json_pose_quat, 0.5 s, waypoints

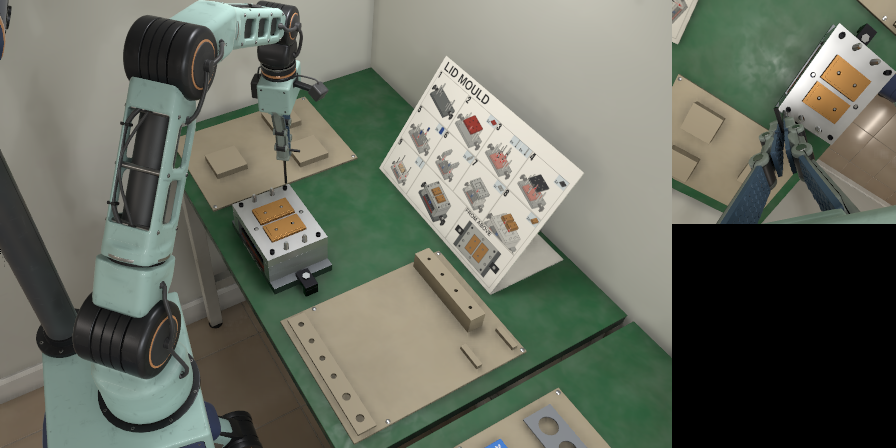R 365 429 182, 0 -1 -100, -50 -87 0, 4. Base. Camera 115 -566 1059, 23 64 -73, 94 -33 1
{"arm": {"position": [0.365, 0.429, 0.182], "rotation": [0.003, 0.966, -0.259, 0.002], "gripper": 0.004}, "base": [0.000, 0.000, 0.000]}

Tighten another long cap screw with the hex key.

{"arm": {"position": [0.357, 0.431, 0.182], "rotation": [0.001, 0.978, 0.209, -0.002], "gripper": 0.000}}
